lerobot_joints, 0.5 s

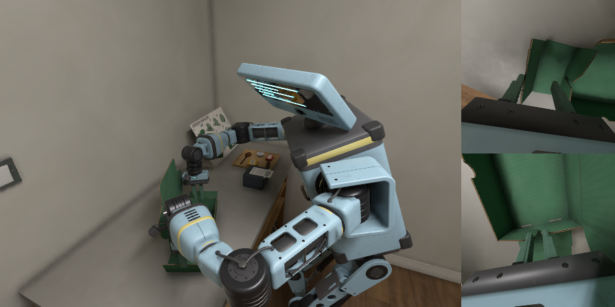R joints 103 27 -83 82 87 -87 -39, 543 -117 77, -9 12 -99, 99 7 -8, 19. L joints 102 44 -83 98 82 -87 57, 519 221 84, 1 -5 -100, 6 -100 5, 54. Torso joints 422. Base. Camera 304 798 754, 9 -89 -44, -100 -9 -2
{"right_j1.pos": 102.5, "right_j2.pos": 26.9, "right_j3.pos": -83.3, "right_j4.pos": 82.1, "right_j5.pos": 87.2, "right_j6.pos": -86.8, "right_j7.pos": -39.4, "right_grip.pos": 17, "left_j1.pos": 101.9, "left_j2.pos": 43.7, "left_j3.pos": -82.9, "left_j4.pos": 98.0, "left_j5.pos": 81.5, "left_j6.pos": -86.8, "left_j7.pos": 57.2, "left_grip.pos": 49, "t1.pos": 421.7, "forward.pos": 0.0, "left.pos": 0.0, "turn_left.pos": 0.0}

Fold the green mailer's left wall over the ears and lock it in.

{"right_j1.pos": 101.7, "right_j2.pos": 26.4, "right_j3.pos": -84.0, "right_j4.pos": 81.0, "right_j5.pos": 86.4, "right_j6.pos": -86.0, "right_j7.pos": -39.7, "right_grip.pos": 19, "left_j1.pos": 102.2, "left_j2.pos": 47.6, "left_j3.pos": -81.3, "left_j4.pos": 98.6, "left_j5.pos": 83.3, "left_j6.pos": -87.3, "left_j7.pos": 53.9, "left_grip.pos": 13, "t1.pos": 420.8, "forward.pos": 0.0, "left.pos": 0.0, "turn_left.pos": 0.0}
